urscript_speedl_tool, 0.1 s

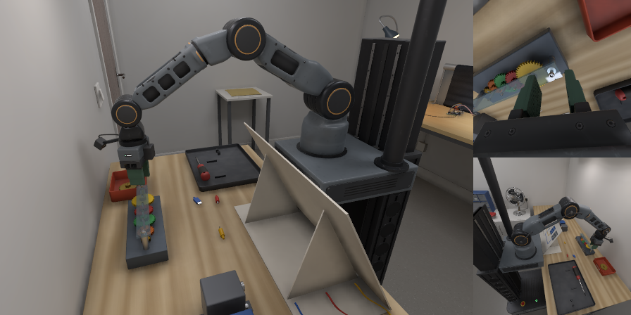R -271 379 683, 1 100 0, 0 0 100, 36. Base. Camera 498, 0 43 90, 100 1 0

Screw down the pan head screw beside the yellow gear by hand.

speedl(in_tool([0.000, 0.002, 0.052, 0.00, 0.00, 0.00]), a=5)
rq_move(211)
set_base([0.000, 0.000, 0.00])
